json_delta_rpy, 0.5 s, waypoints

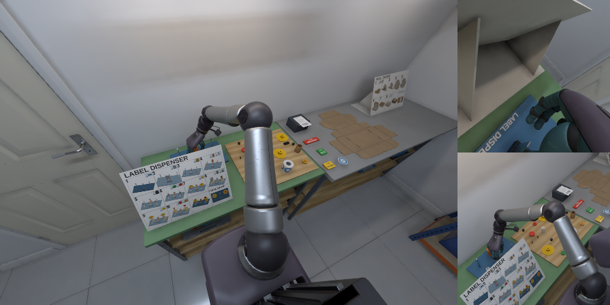R 599 73 122, 2 0 -100, -30 95 -1, 32, tips 15 23 124, 24 70 125, 6 70 125, -10 40 66, -21 40 59. Base. Camera 16 124 763, 62 -25 -75, -37 -93 0

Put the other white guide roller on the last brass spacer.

{"arm": {"position": {"x": -18.6, "y": -187.7, "z": -2.4}, "rotation": {"roll": 0.3, "pitch": 0.2, "yaw": -31.3}, "grip": 0.34, "thumb": {"thumb_x": 0.1, "thumb_y": -0.2, "thumb_z": 0.0}, "index": {"index_x": 0.0, "index_y": 0.1, "index_z": 0.0}, "middle": {"middle_x": 0.0, "middle_y": 0.1, "middle_z": 0.0}, "ring": {"ring_x": -0.1, "ring_y": -0.2, "ring_z": -0.1}, "little": {"little_x": -0.2, "little_y": -0.9, "little_z": 0.7}}, "base": {"forward": 0.0, "left": 0.1, "turn_left": 0.0}}
